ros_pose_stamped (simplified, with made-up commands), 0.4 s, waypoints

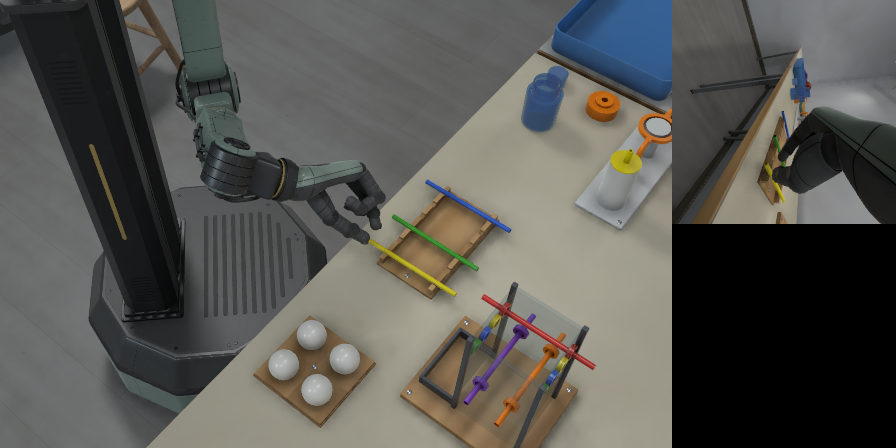R 333 -333 813, 54 -46 -70, 72 68 11, 2, tips 19 41 149, 21 72 150, 8 52 89, -13 48 79. Base. Camera 217 -1129 1903, 5 59 -80, 100 -9 -1
pose: {position: {x: 0.3331, y: -0.3334, z: 0.8130}, orientation: {x: 0.384, y: 0.839, z: -0.103, w: 0.371}}
gripper: {position: 0.0021}
thumb: {thumb_x: 0.0189, thumb_y: 0.0409, thumb_z: 0.1489}
index: {index_x: 0.0215, index_y: 0.0716, index_z: 0.1500}
middle: {middle_x: 0.0081, middle_y: 0.0525, middle_z: 0.0893}
ring: {ring_x: -0.0132, ring_y: 0.0480, ring_z: 0.0793}
base: {forward: 0.0000, left: 0.0000, turn_left: 0.000}

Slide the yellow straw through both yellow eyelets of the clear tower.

pose: {position: {x: 0.3400, y: -0.3393, z: 0.7856}, orientation: {x: 0.384, y: 0.840, z: -0.105, w: 0.368}}
gripper: {position: 0.0027}
thumb: {thumb_x: 0.0190, thumb_y: 0.0406, thumb_z: 0.1490}
index: {index_x: 0.0206, index_y: 0.0723, index_z: 0.1501}
middle: {middle_x: 0.0081, middle_y: 0.0525, middle_z: 0.0895}
ring: {ring_x: -0.0133, ring_y: 0.0480, ring_z: 0.0794}
base: {forward: 0.0001, left: 0.0000, turn_left: 0.000}
